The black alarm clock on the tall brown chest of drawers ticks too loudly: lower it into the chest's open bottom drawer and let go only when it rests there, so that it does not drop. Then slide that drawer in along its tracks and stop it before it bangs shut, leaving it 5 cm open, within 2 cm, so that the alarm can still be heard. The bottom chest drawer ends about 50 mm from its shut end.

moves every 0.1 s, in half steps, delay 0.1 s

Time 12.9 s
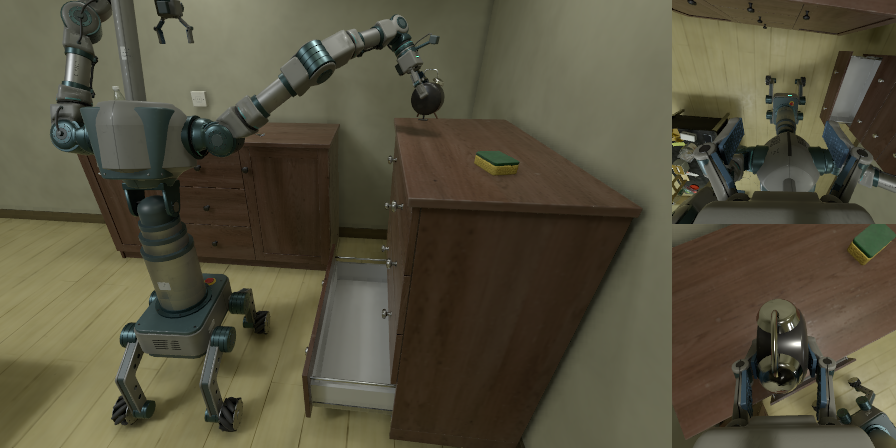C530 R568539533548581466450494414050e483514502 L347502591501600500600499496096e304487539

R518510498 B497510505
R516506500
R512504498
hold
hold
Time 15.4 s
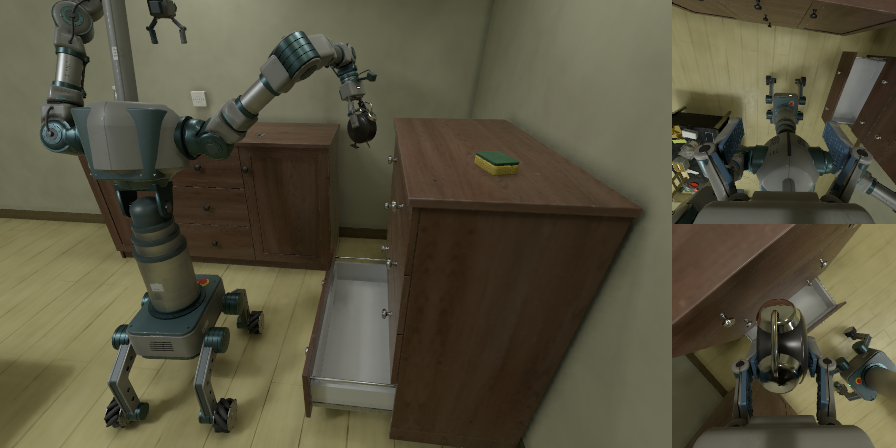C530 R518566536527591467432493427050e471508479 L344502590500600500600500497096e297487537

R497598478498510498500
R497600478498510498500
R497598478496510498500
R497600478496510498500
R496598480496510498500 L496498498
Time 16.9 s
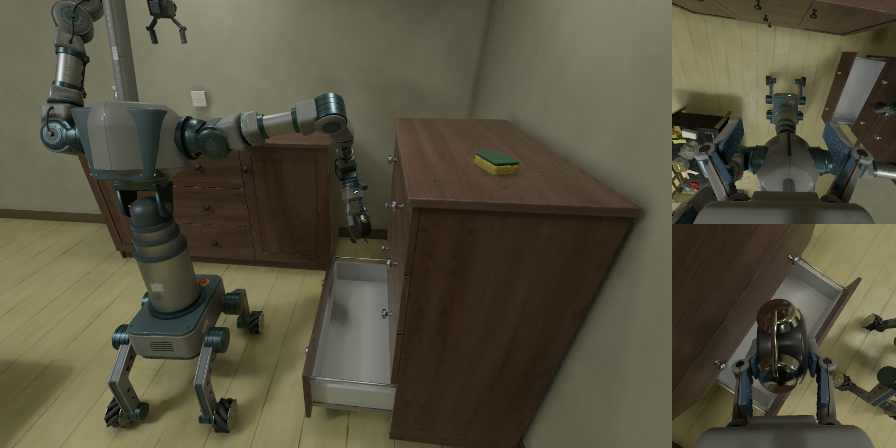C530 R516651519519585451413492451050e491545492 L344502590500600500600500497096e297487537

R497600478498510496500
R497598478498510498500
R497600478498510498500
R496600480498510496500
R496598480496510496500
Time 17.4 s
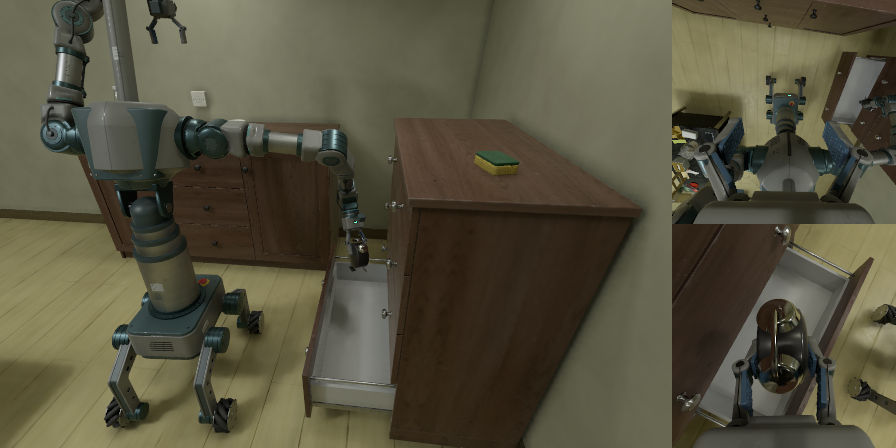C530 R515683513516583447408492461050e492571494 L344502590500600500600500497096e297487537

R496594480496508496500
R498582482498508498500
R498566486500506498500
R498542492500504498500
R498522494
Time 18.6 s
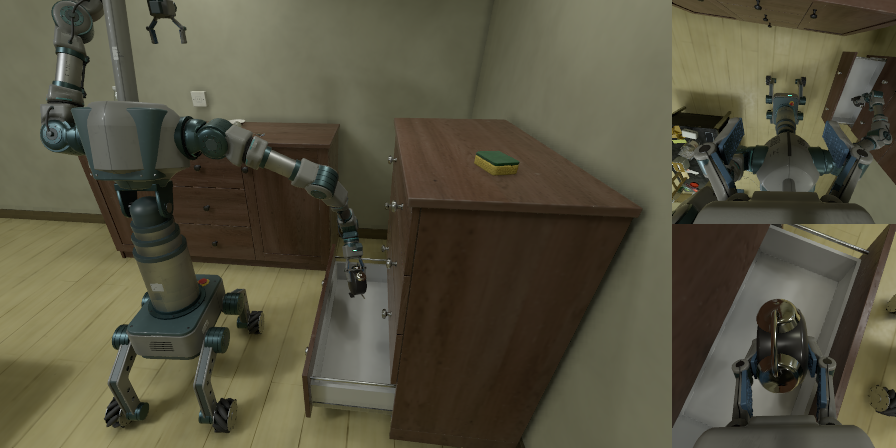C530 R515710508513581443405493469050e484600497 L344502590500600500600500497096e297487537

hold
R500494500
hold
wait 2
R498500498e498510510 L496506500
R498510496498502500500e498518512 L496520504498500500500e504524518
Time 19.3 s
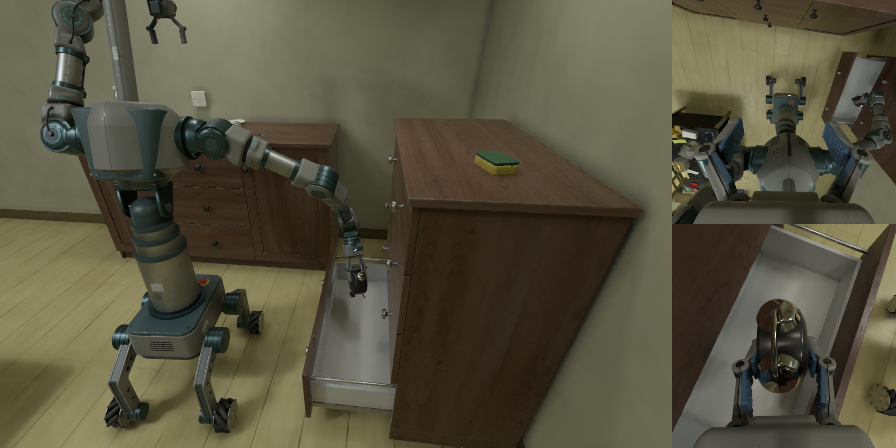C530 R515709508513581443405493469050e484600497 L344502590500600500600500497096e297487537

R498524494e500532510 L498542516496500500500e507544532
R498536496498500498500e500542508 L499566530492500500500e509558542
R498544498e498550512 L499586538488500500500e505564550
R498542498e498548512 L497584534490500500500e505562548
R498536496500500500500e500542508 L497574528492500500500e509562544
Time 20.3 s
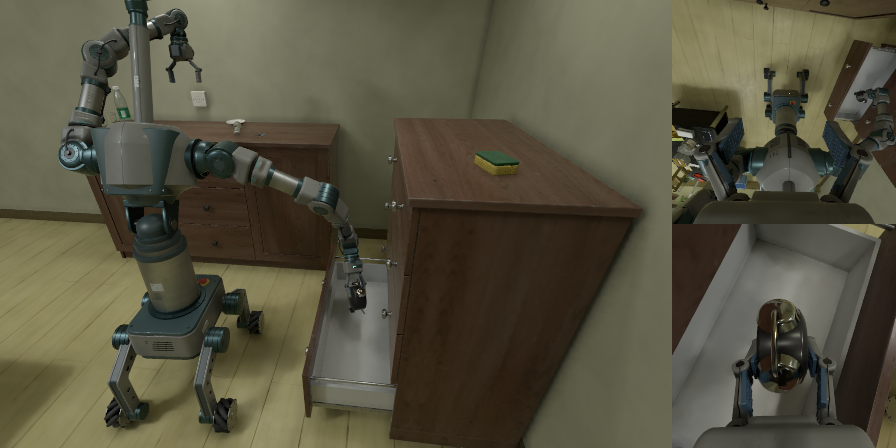C530 R515730506513580441405493470050e485618501 L344539606500599484600500497096e297514556

R498536500e500544510 L497582530490500500500e511572548
R500536500e502544510 L499584530488500500500e513574550
R500534502e502540510 L499580528488500502500e515574548
R498532504e502538510 L497574524490500502500e513570544
R500528506502498500500e504534510 L497568522492500500500e511566540
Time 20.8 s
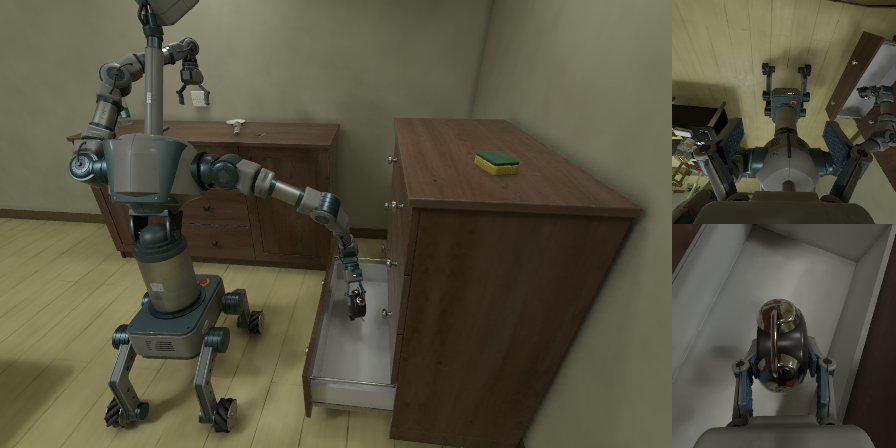C530 R515742506512580441405493470050e486628503 L344561614499597474600500497096e297531567

R500522504e506526508 L498554516494500500500e513560534
R498510506502500500500e504518506 L498532508496500500500e513542522
R500498506
hold
hold
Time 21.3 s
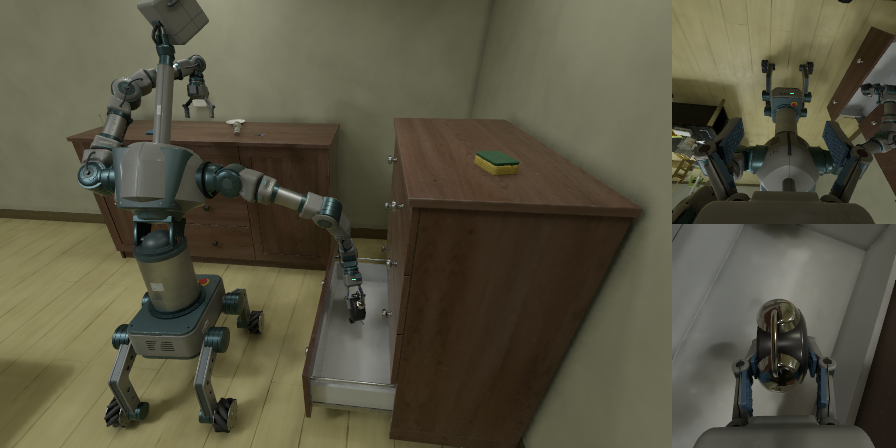C530 R515747508513581443405493469050e488632505 L345574619499595469600500497096e298542573

R498498496500500498500
hold
R498498498
R498508498
R498524498
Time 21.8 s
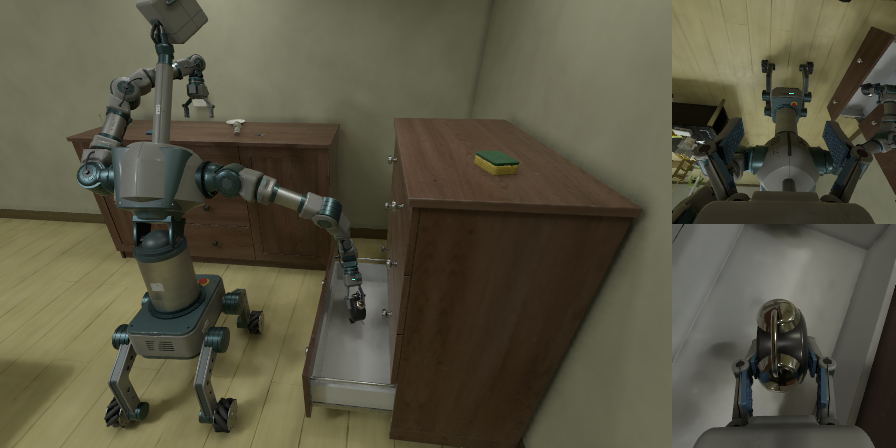C530 R515747508513581443405494469050e487633505 L345573618499595469600500497096e298542573

R498540496
R496548496500500500500
R498546498
R498538500
R498526500
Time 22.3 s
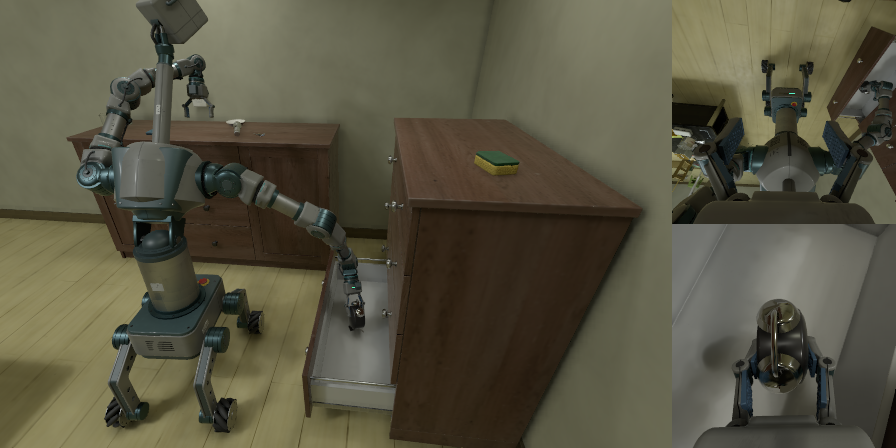C530 R515759508512581443405493470050e481646507 L345573618499595469600500497096e298542573

R500516500
R498510500
R496512500
hold
hold
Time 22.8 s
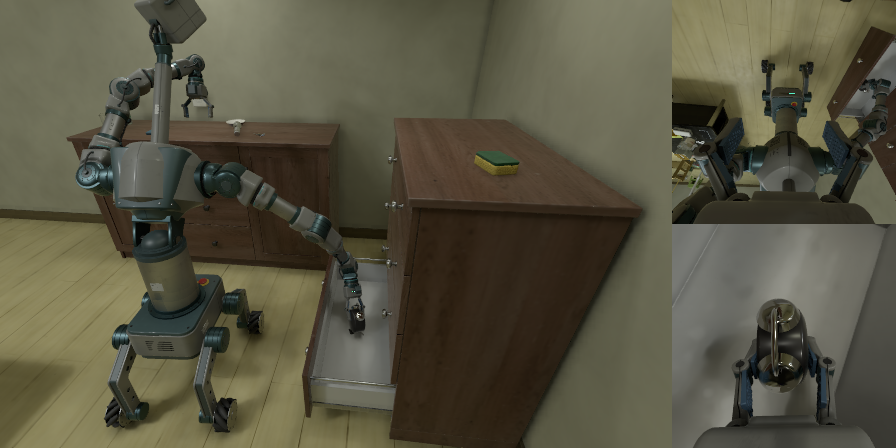C530 R515763508513581442405493469050e477651509 L344573618499595469600500497096e298542573

hold
hold
R496508500
R496504500502500500532
hold
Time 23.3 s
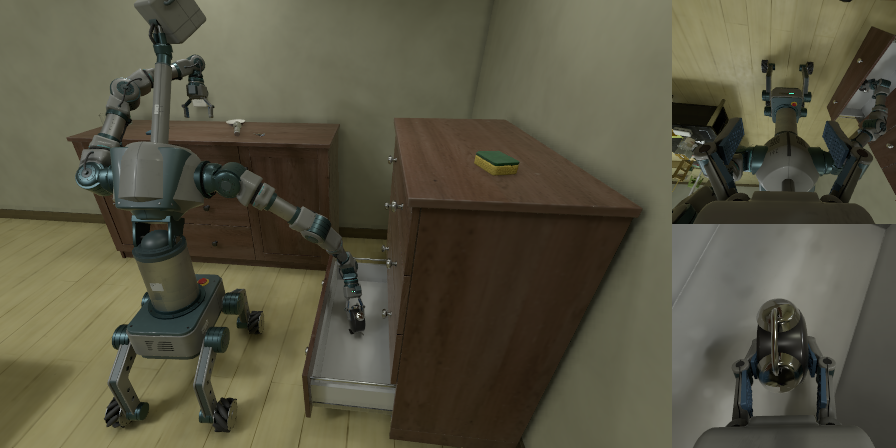C530 R515763508513580442405493469051e477652509 L344573618499595469600500497096e298542573

R498500498 L498496496
hold
hold
hold
R498492500
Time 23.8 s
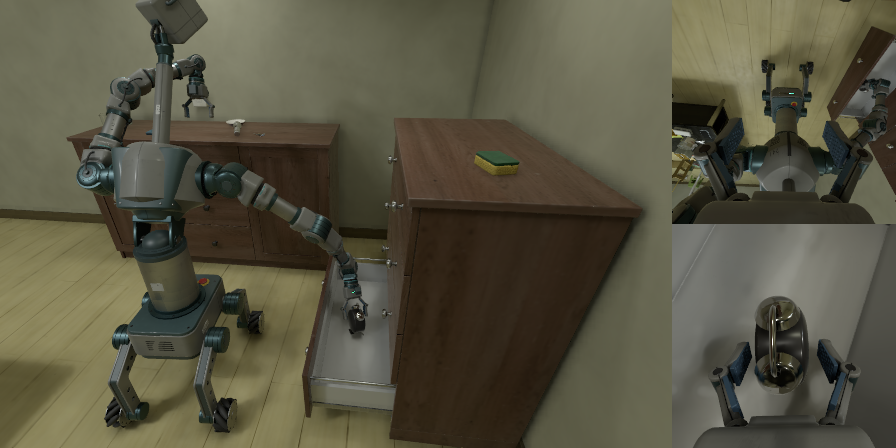C530 R515764508513581443405493469083e477652509 L345573618499595469600500497096e298542573

R496486504
R496476512
R493460524
R491440534
R491418534500498500500
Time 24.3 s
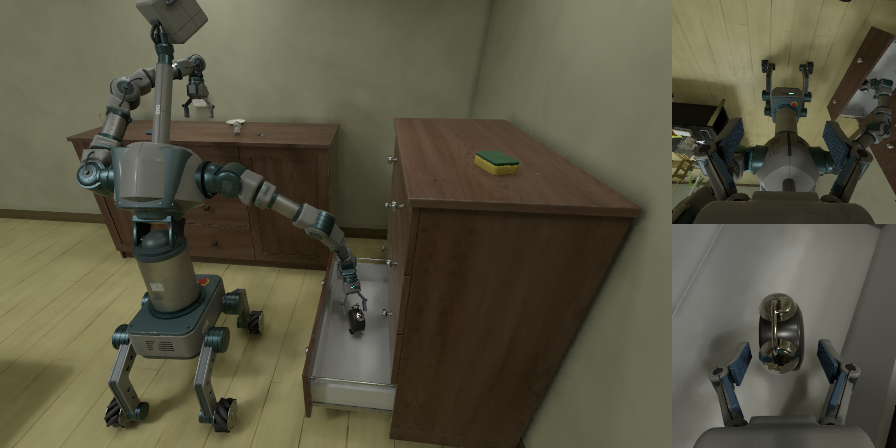C530 R514760511513581443405494469083e480647508 L345573618499595469600500497096e298542573

R493402528498494500500
R498390518498492500500
R498388508496490500460
R492394504496488502460
R482404500496486502460
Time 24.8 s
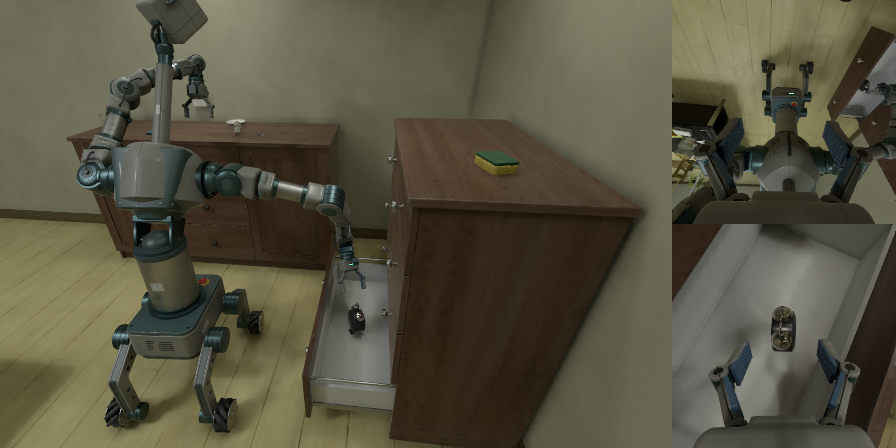C530 R513731517518580443408494462078e491622507 L345573618499595469600500497096e298542573

R458428493494482502460
R436452490492478500460
R414472486490472500468
R400484482488468500500
R394488481488468500500
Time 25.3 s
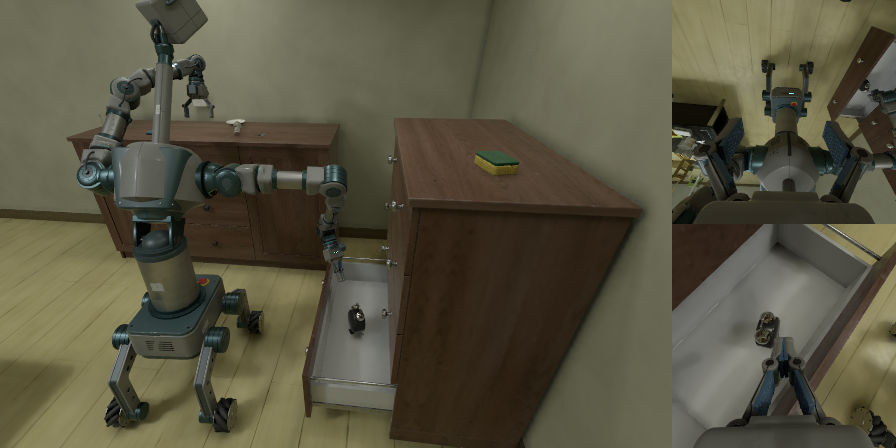C530 R499717516528577443416491446000e493604508 L345573618499595469600500497096e298542573

R394490481490468502500
R396494481490468502500
R404500484490468500500
R424518486492472500500
R446542491492478500500
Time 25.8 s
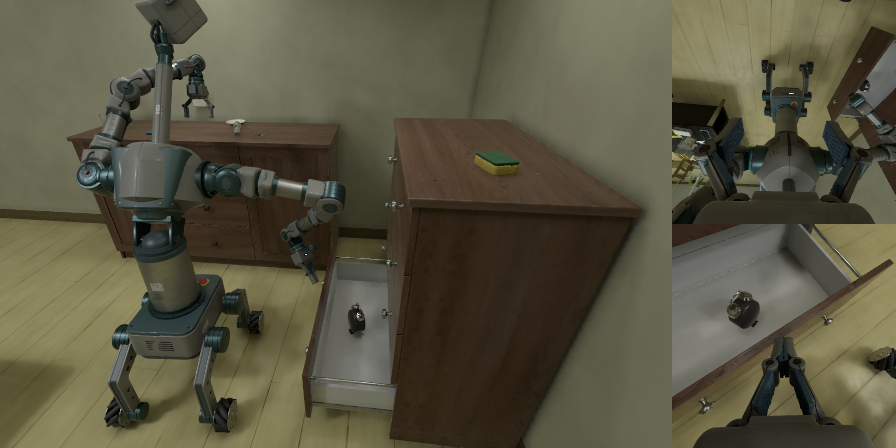C530 R469716511546572449439484422000e491618506 L344573618499595469600500497096e298542573

R470566495492482500500
R490578498496486500500
R502570498498488502500
R508552496498490502500
R524526497
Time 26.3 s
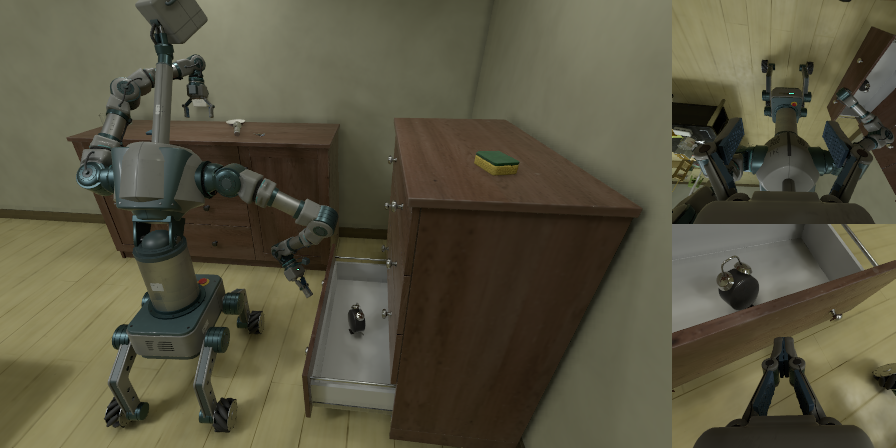C530 R465734510554570453451480415000e484640502 L345573618499595469600500497096e298542573

R538508495
R538498495
R534496495
R540496495
R554496493
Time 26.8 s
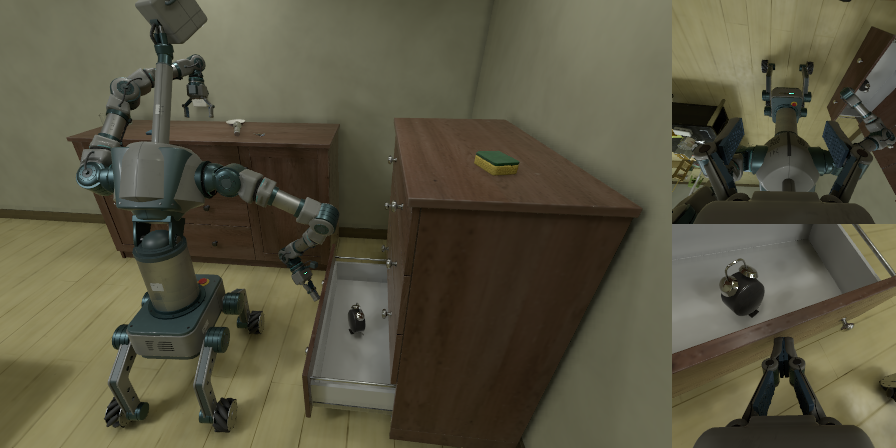C530 R472737509553571453452479415000e485638502 L344573618499595469600500497096e298542573

R584496490
R598496488
R604496489
R602494488
R604494489
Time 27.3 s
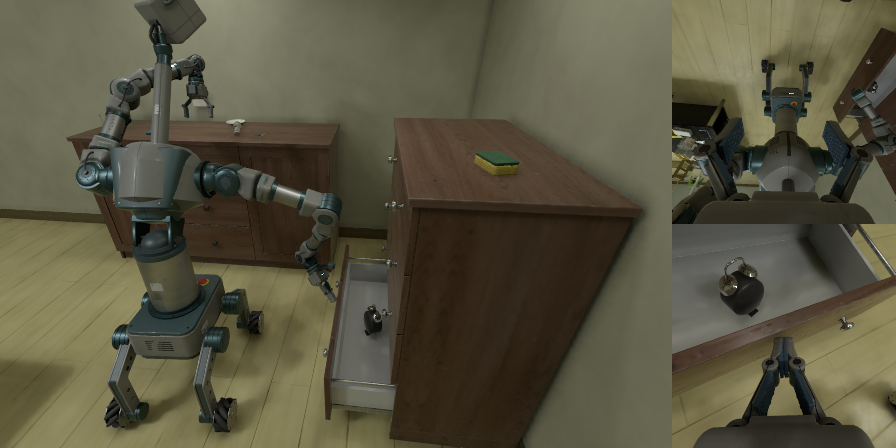C530 R492737507552571453452479415000e488629503 L344573618499595469600500497096e298542573

R606492489
R602492488
R600492488
R594492488
R586490490
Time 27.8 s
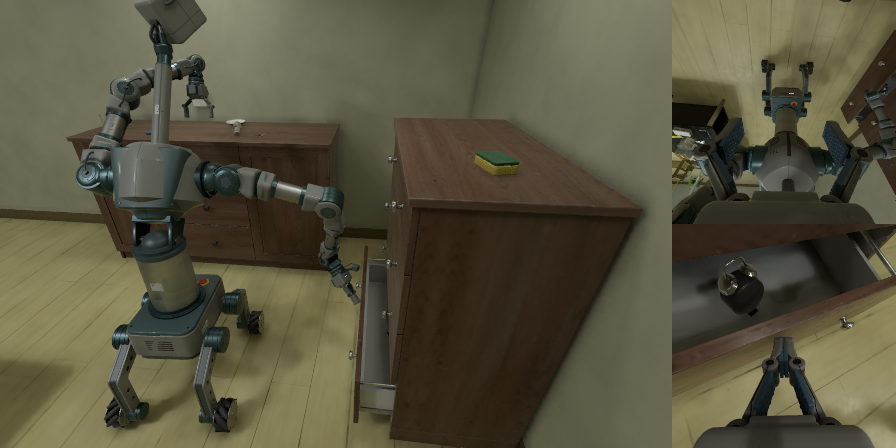C530 R517738504552571453452479415000e490623503 L344573618499595469600500497096e298542573

R568490492
R554490493
R542490495
R536490495
R526490497
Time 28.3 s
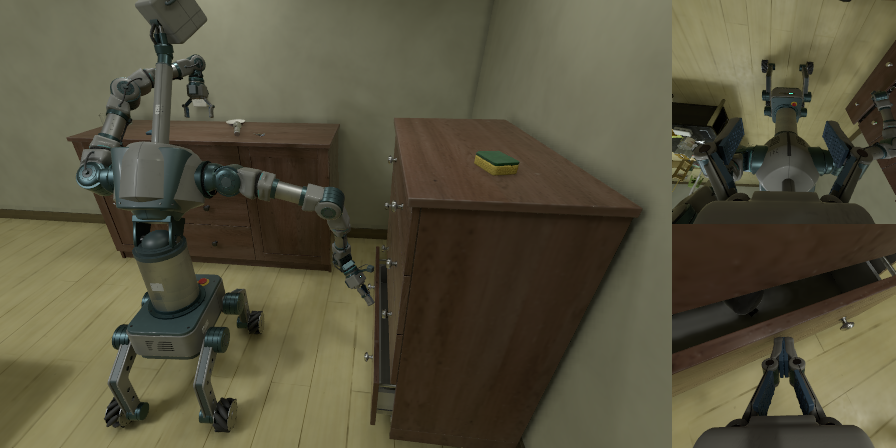C530 R530738503552571453453479415000e490623503 L345573618499595469600500497096e298542573

hold
hold
R502484498
R490476500
R468468503
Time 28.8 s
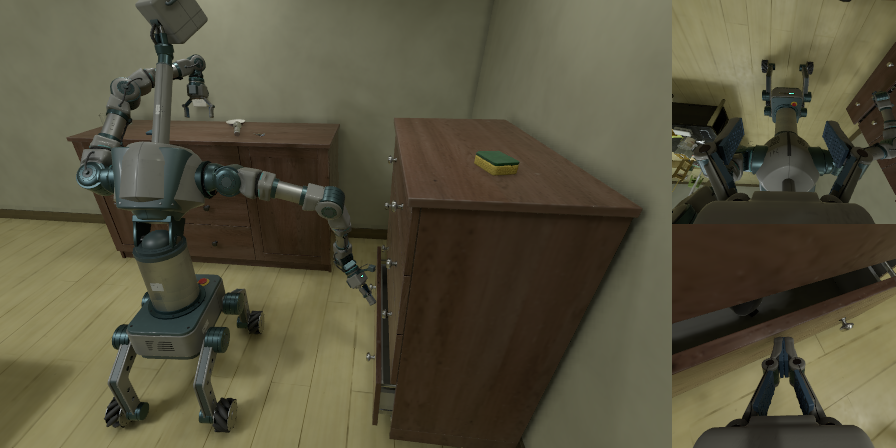C530 R531736503553570453453479414000e491622503 L345573618499595469600500497096e298542573

R446462507
R430452506
R422446508500500498540
R426450508500500500540
R436458506500500500540
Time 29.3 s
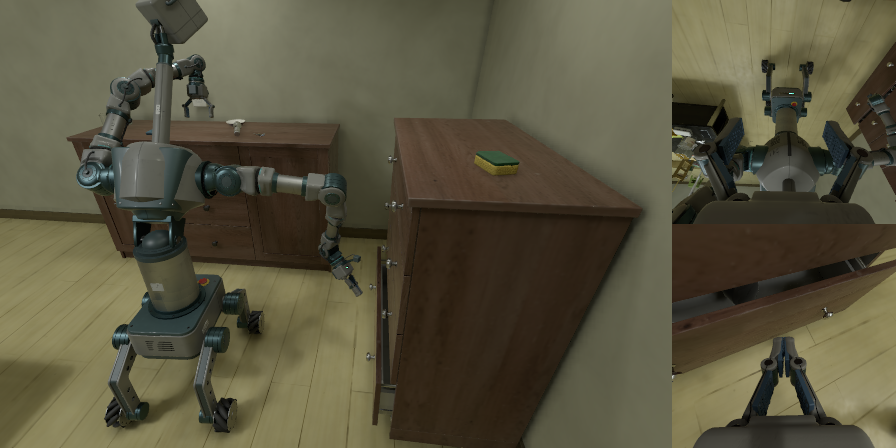C530 R514725505555570454453480414006e493611506 L345573618499595469600500497096e298542573

R454468503500502500540
R472478501500502500540
R486490502500500500540
R496494500498500500527
hold
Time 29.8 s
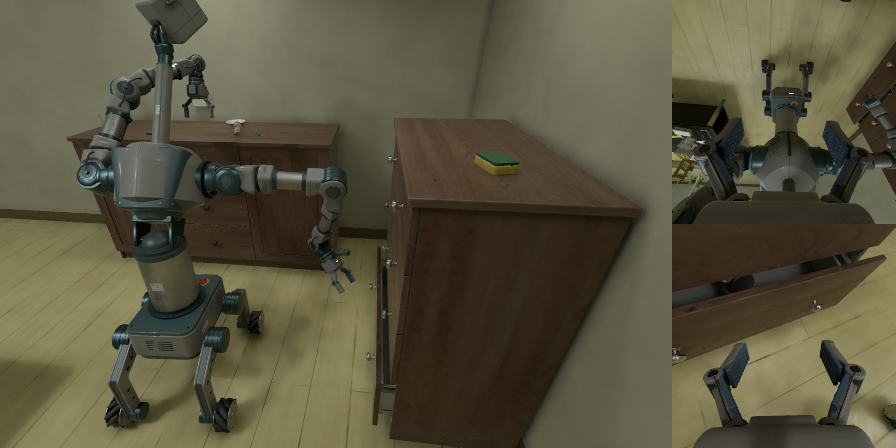C530 R505720506554570454453480414096e493605507 L345573618499595469600500497096e298542573

hold
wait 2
R498498498
R498500498
hold
hold
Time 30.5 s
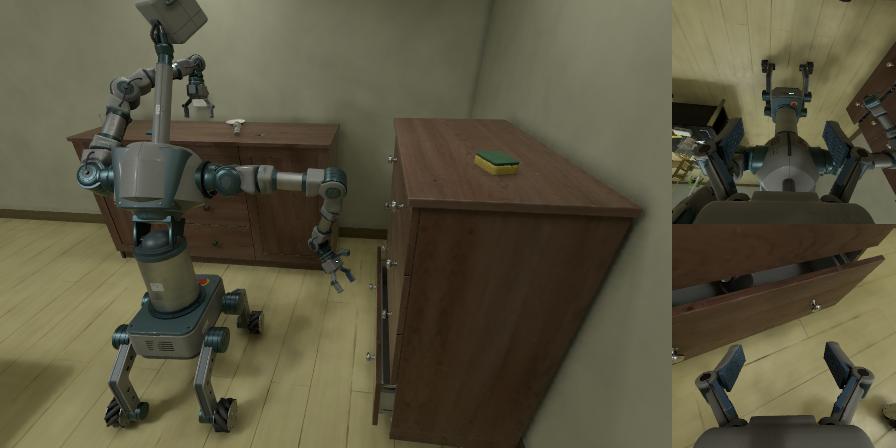C530 R505720505554570453453479414096e493606507 L345573618499595469600500497096e298542573

hold
hold
hold
hold
hold
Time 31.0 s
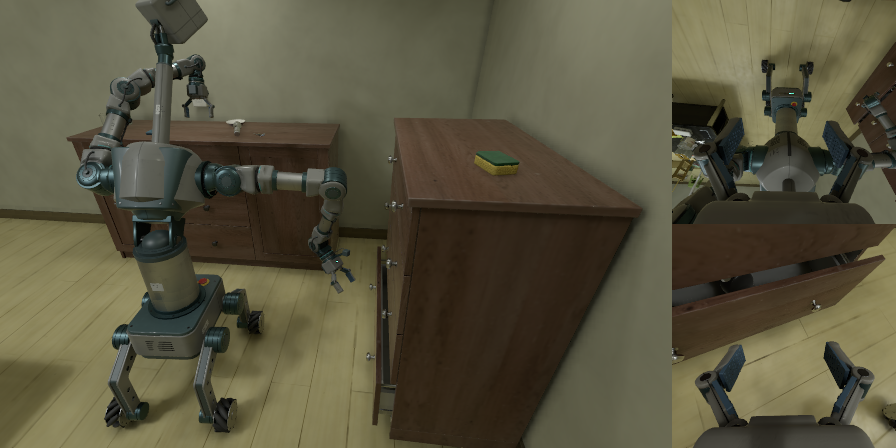C530 R505720505554570453453479414096e493606507 L345573618499595469600500497096e298542573

hold
hold
hold
hold
hold
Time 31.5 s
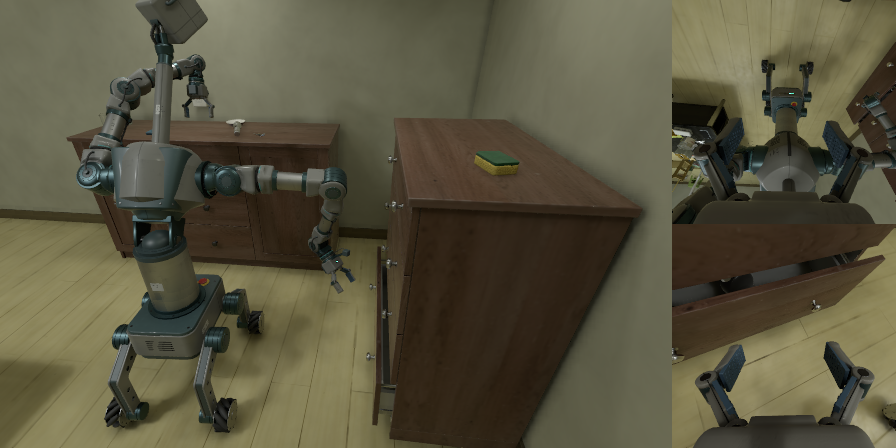C530 R505720505554570453453479414096e493606507 L345573618499595469600500497096e298542573

done
